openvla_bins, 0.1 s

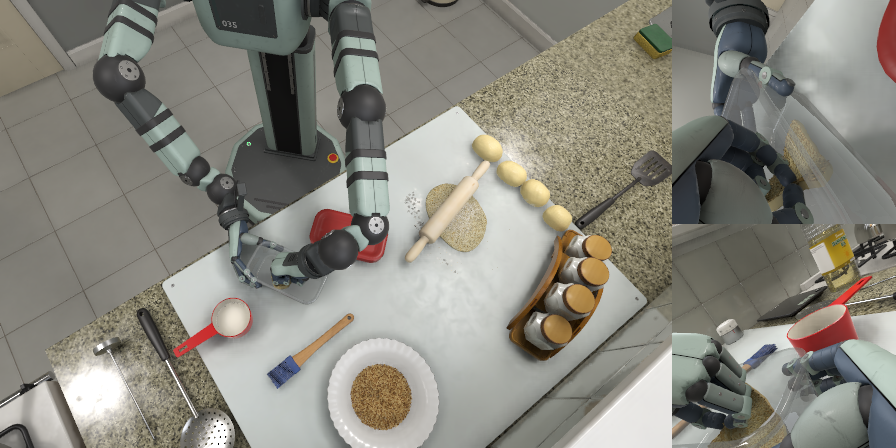R -145 88 874, 86 52 1, -48 80 -35, 77, tips 12 -6 104, 17 87 105, 4 81 106, -10 81 103. L -99 123 874, -9 66 74, 94 31 -16, 0, tips 15 -31 91, 17 -44 92, 5 -36 58, -9 -35 51. Camera 1781, 3 -38 -92

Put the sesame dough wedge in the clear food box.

128 128 128 128 128 128 198 129 127 128 128 128 128 128 128 128 128 128 128 128 128 128 128 128 128 1 128 128 128 128 128 128 128 128 128 128 128 128
